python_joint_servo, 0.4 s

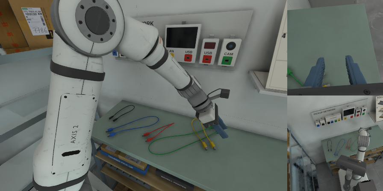R joints 21 16 115 120 -42 106, 509 -308 175, 12 -67 -74, -99 -15 -2, 37. Torso joints 470. Base. Camera 44 -264 549, 72 50 -49, 55 -83 -4
arm.servo_j([0.362, 0.283, 2.003, 2.087, -0.731, 1.847])
arm.gripper.move(0.037)
torso.move(0.470)
base.move(0.000, 0.000, 0.000)

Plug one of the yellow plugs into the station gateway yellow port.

arm.servo_j([0.218, 0.616, 1.662, 2.270, -1.128, 2.150])
